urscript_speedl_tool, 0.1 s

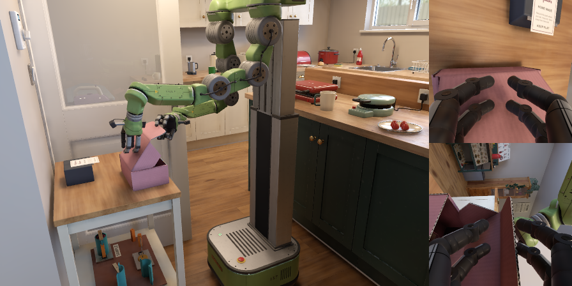R -238 396 1323, -21 2 -98, -2 -100 -2, 34, tips 19 -22 146, 18 28 145, -18 25 146, -18 -22 146. L -361 439 1235, -30 91 28, -41 -39 83, 16, tips 19 16 147, 18 -16 146, -18 -16 146, -18 16 146. Base. Camera 1394, -1 33 94, 100 3 0

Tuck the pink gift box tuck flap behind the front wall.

speedl(in_tool([0.062, 0.027, -0.081, 0.13, 0.00, 0.13]), a=5) # right
rq_move(197) # right
set_thumb([0.000, 0.021, 0.000]) # right
set_index([0.000, 0.000, 0.000]) # right
set_middle([0.000, 0.015, 0.001]) # right
set_ring([0.000, 0.027, 0.000]) # right
speedl(in_tool([-0.004, 0.002, -0.003, 0.00, 0.00, 0.00]), a=5) # left
rq_move(221) # left
set_thumb([0.000, 0.000, 0.000]) # left
set_index([0.000, 0.000, 0.000]) # left
set_middle([0.000, -0.010, 0.003]) # left
set_ring([0.000, 0.000, 0.000]) # left
set_base([0.000, 0.000, 0.00])
